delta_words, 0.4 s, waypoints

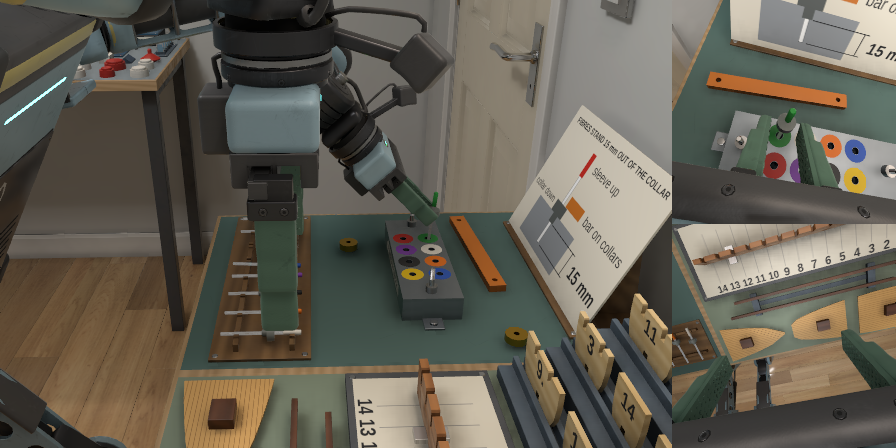R -33 218 390, 0 100 0, 2 0 -100, 110. L 119 389 831, 68 73 3, 4 0 -100, 27. Base. Camera 1303, 0 44 90, 100 0 0

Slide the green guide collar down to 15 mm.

R right 0 L right 6 up 21 B500500500
